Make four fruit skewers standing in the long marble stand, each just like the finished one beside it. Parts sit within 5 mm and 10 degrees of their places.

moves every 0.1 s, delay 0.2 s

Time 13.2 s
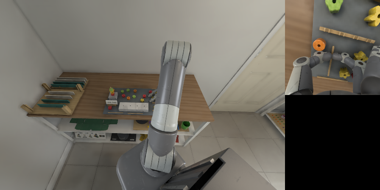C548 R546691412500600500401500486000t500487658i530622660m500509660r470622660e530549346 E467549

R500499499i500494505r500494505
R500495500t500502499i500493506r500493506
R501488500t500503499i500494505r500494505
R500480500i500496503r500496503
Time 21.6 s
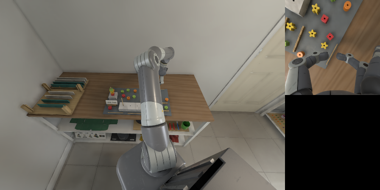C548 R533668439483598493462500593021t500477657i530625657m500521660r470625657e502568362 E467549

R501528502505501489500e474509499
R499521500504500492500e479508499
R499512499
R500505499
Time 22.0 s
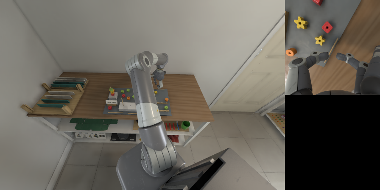C548 R535679441498600499464500593021t500477657i530625657m500521660r470625657e494571362 E467549

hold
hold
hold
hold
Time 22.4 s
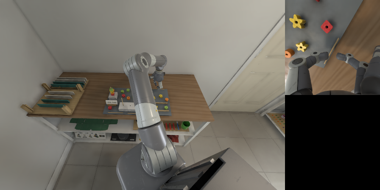C548 R535681441500600500463500593021t500477657i530625657m500521660r470625657e492572362 E467549

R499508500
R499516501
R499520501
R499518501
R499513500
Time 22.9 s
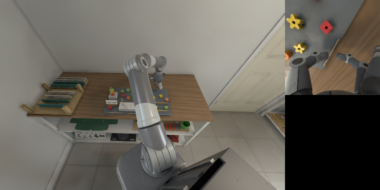C548 R535686441500600500463500593021t500477657i530625657m500521660r470625657e492574363 E467549

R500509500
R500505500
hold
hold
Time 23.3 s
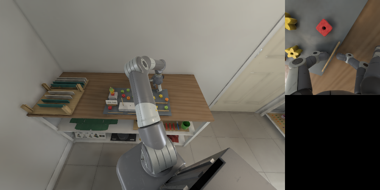C548 R535691441500600500463500593021t500477657i530625657m500521660r470625657e492577364 E467549

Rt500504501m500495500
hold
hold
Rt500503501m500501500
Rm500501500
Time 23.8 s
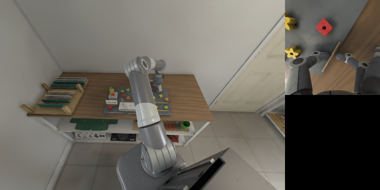C548 R535691441500600500463500593016t500479657i530625657m500519660r470625657e492577365 E467549

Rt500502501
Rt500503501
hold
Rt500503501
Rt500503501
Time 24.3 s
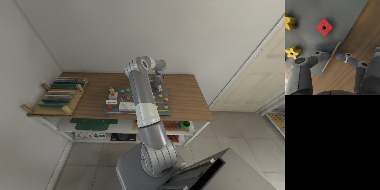C548 R535691441500600500463500593013t500483657i530625657m500519660r470625657e492577365 E467549

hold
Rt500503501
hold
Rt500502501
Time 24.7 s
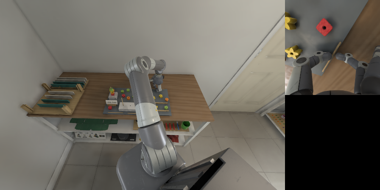C548 R535691441500600500463500593010t500486657i530625657m500519660r470625657e492576365 E467549

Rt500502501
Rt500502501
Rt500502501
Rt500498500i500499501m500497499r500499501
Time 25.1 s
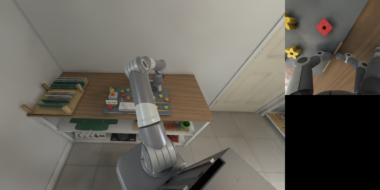C548 R535691441500600500463500593007t500489657i530625657m500519660r470625657e492576364 E467549

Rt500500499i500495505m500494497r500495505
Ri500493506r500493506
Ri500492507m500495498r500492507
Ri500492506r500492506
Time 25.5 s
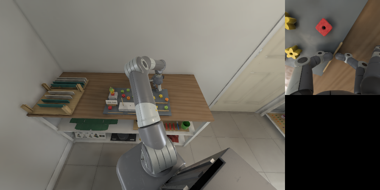C548 R535691441500600500463500593005t500490656i530621661m500518660r470621661e492577364 E467549

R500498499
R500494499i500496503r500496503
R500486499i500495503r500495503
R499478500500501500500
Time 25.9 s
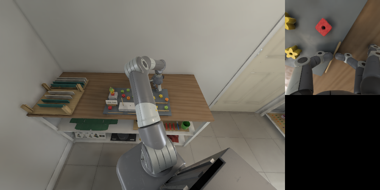C548 R535690441500600500464500593003t500490656i530613667m500516659r470613667e492576364 E467549

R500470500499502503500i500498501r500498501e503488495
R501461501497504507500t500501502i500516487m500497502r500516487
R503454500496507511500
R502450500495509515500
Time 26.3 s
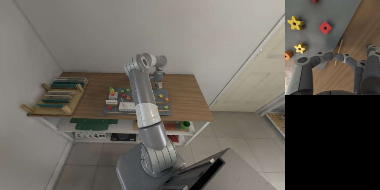C548 R535677441495600498467500594000t500490656i530611668m500513658r470611668e494571362 E467549

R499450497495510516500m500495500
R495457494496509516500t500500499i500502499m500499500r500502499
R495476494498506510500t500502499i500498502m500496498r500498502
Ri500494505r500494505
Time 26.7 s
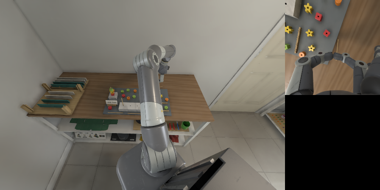C548 R533657440473596495480499598000t500490658i530625657m500510661r470625657e506564360 E467549

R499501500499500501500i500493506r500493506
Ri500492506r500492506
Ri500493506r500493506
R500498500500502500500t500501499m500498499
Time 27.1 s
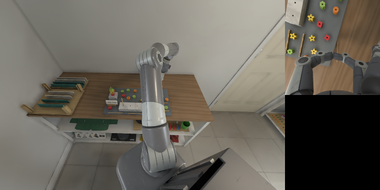C548 R533655439470595495482500598000t500490658i530618662m500510660r470618662e507563359 E467549

R499494500500506499500t500497499i500501499m500501499r500501499
R500489499501510499500t500492500i500508494m500505500r500508494
R500485499501514499500t500490501i500510492m500507500r500510492
R500482499501517498500t500492501i500509493r500509493
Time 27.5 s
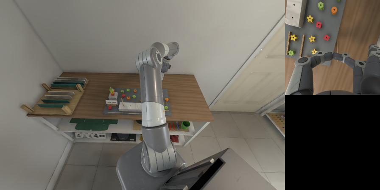C548 R533653439471596497488500599000t500489657i530615665m500511660r470615665e506562359 E467549

R499481499500518498500
R499481499500518498500
R500481500500518498500
R500482500500518498500
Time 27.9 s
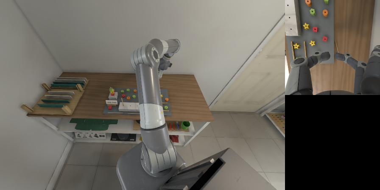C548 R533646439473596505513499599013t500481658i530624658m500517660r470624658e502557354 E467549

R500484500500518498500e485496492
R501487501500518498500e484498494
R503490502499518498500
R504492503499518498500
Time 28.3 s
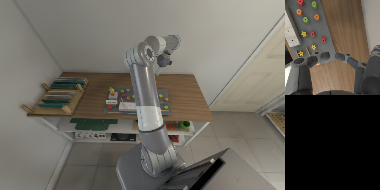C548 R533638439478597512540498591014t500480658i530623658m500517660r470623658e496553350 E467549

R504495503499518498500
R505498504500518498500
R506501505500518498500
R508503505499518498500
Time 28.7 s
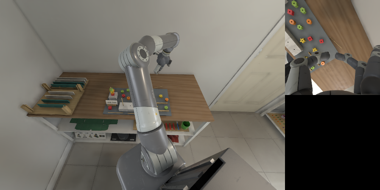C548 R535635441486598516567497574014t500480658i530623658m500517660r470623658e490554349 E467549

R508506506499519499500
R509507507499519499500e491517510
R510509507499518498500
R510510508499518498500
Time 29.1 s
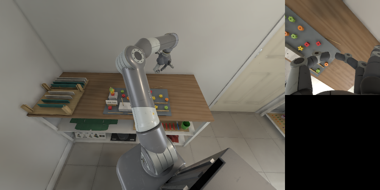C548 R539637443492598518583497555014t500480658i530623658m500517660r470623658e487558351 E467549

R510509507499518499500
R510509507498518499500
R510510507498518499500
R509511507499518499500
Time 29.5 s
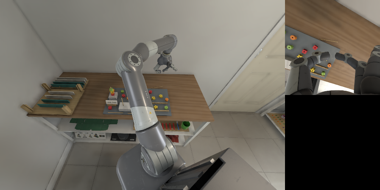C548 R544641447500599516596496526014t500480658i530623658m500517660r470623658e484567357 E467549

R508511506499518499500
R507512506498518499500
R506513505498518499500
R506514505499518499500e499522510
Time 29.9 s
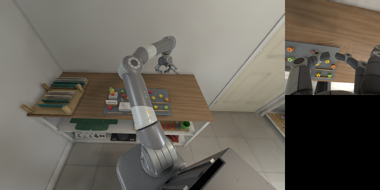C548 R547646449504599513600495502014t500480658i530623658m500517660r470623658e485573360 E467549

R505514504499518500500
R503516503498518500500
R502517502498519500500
R501517501498519500500
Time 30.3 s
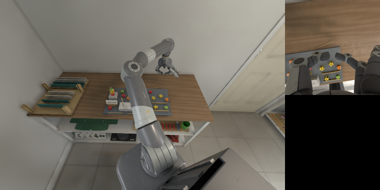C548 R550652451508599509596494474014t500480658i530623658m500517660r470623658e485582365 E467549

R501518501499518500500
R501519501499518500500
R500519500498518501500
R500518500498518501500
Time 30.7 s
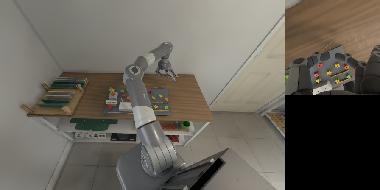C548 R550660451510599503585493448014t500480658i530623658m500517660r470623658e486590368 E467549

R501519500499518501500e505521507
R500519501499518501500
R500519501498518501500
R500518500499518501500
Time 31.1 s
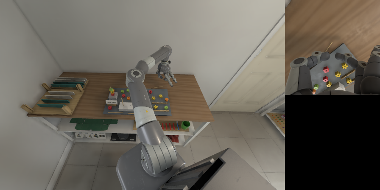C548 R550669451509600497565492424014t500480658i530623658m500517660r470623658e489601371 E467549

R501519500499518501500
R500519500499518502500
R500518500499517502500
R501515500499515501500
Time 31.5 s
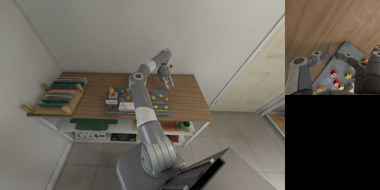C548 R550677452506600494544492411014t500480658i530623658m500517660r470623658e492606373 E467549

R500512500499512501500
R500508500500508501500
R500504500500504501500
hold
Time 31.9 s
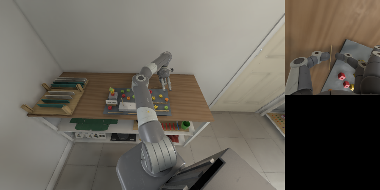C548 R550683451502600491524491403014t500480658i530623658m500517660r470623658e495611374 E467549

hold
R500508499500501500500
R499516499
R499519500500501499500
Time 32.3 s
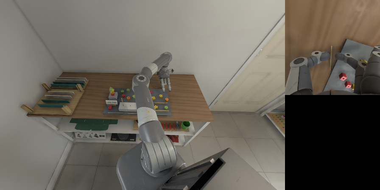C548 R550685451502600491522491403014t500480658i530623658m500517660r470623658e496612374 E467549

R499517500
R500514499e499511501
R501509500
R500505500
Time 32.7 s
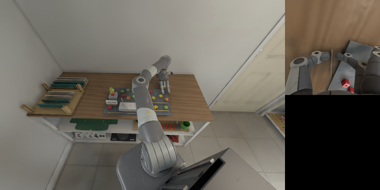C548 R550692451502600491521491403014t500480658i530623658m500517660r470623658e496617374 E467549

hold
hold
Rt500505501m500495500
hold
hold
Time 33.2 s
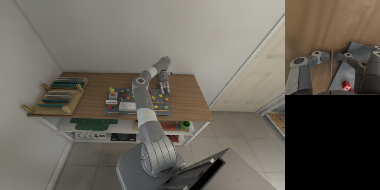C548 R550693452502600491521491403013t500481657i530623658m500517660r470623658e496617374 E467549

Rt500504501m500495500
Rt500503500m500495500
Rt500503500m500495500
Rt500504500m500495500
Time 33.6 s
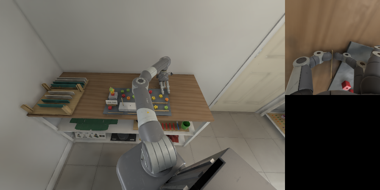C548 R550693451502600491521491403003t500487658i530623658m500513660r470623658e496617374 E467549

Rt500499500m500498499
R500500500t500501499i500499500m500496498r500499500
R500496500t500502498i500495504m500495497r500495504
R500489500i500493506r500493506
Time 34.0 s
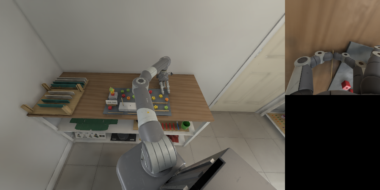C548 R550693451502600491521490403000t500488658i530623658m500510660r470623658e496617375 E467549

R500481500i500494504r500494504
R500474500501498499500i500496503r500496503
R499468500501493497500
R498464499502488494500i500494504r500494504e480485494
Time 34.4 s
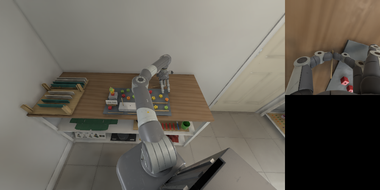C548 R550685451503600492522491403000t500488658i530613667m500510660r470613667e494613374 E467549

R498463499503485492500i500496503r500496503e475484492
R498464499504484491500e473483491
R499464499504484491500
R497464497504484491500i500501499r500501499
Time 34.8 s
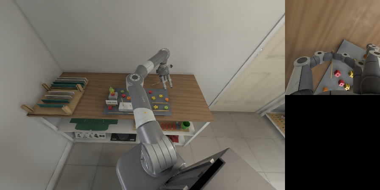C548 R550672451513599497538492408000t500488658i530609669m500510660r470609669e488607372 E467549

R495467495505484492500
R492470493506483493500
R490473490506483493500
R487476488507484493500e463489474
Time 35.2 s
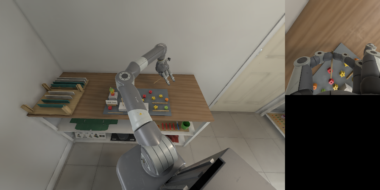C548 R548655450525596511562493422000t500488658i530606671m500510660r470606671e471597363 E467549

R484480486507485493500
R482483483507484494500
R479485480507484495500
R477488478508484495500
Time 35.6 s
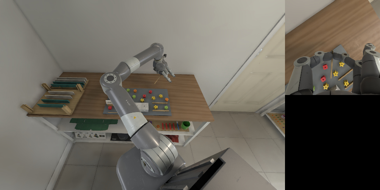C548 R541645444529591529579494439000t500488658i530606672m500510660r470606672e455591351 E467549

R475490478508484495500e469489461
R475491478508485496500e473489461
R476491479508485497500e478485461
R477492481509484497500e483484463
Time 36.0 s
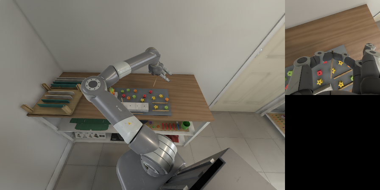C548 R532641436527585545590494457000t500488658i530606672m500510660r470606672e444586338 E467549

R476491484509484498500e488483466
R476491487509484499500e492483470
R477491490509484499500
R478492493509484500500
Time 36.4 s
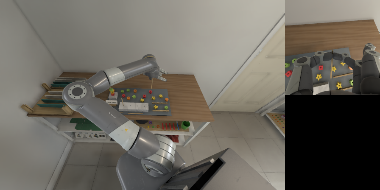C548 R521637429517577562598495479000t500488658i530606672m500510660r470606672e436579322 E467549

R478492496509484501500
R478491498509484501500
R478491498509484501500
R478492497509484502500
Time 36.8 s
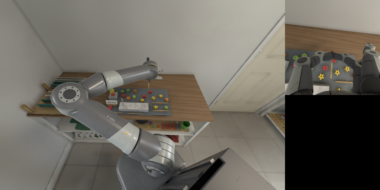C548 R511633426501567574600496503000t500488658i530606672m500510660r470606672e435572312 E467549

R479491495509483503500
R478491493509483504500
R478492490509484504500e516480501
R478491488508484505500e518479502
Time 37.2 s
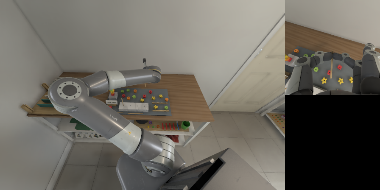C548 R499628424477554581595497530000t500488658i530606672m500510660r470606672e441562310 E467549

R477492485508483505500e523475503
R478494483508483505500
R478495483507483506500
R480499483506483507500
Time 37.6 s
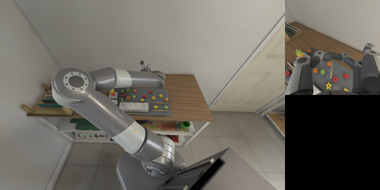C548 R488625418455542579586497551000t500488658i530606672m500510660r470606672e449552310 E467549

R483503484506483507500
R485507486507483507500e535489531
R487512488506483507500e532499538
R490517487504484507500e534502540
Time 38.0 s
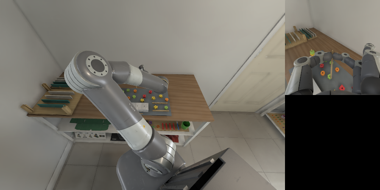C548 R481625412436530571573498568000t500488658i530606672m500510660r470606672e460544314 E467549

R493520479503485507500
R495521473503486507500
R495523473503487507500e532512537
R497526476502487507500e529519539
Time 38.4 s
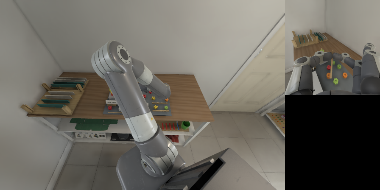C548 R476633402418516555555498583000t500488658i530606672m500510660r470606672e479545333 E467549

R498528477502487506500e535520538
R499527477502488506500
R499526476501488506500
R499522479500490505500e539516524
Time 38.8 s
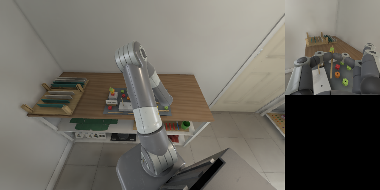C548 R474643392409506541541499591000t500488658i530606672m500510660r470606672e493552348 E467549

R499515484500493504500e533511515
R500508490500496502500e519506507
hold
hold
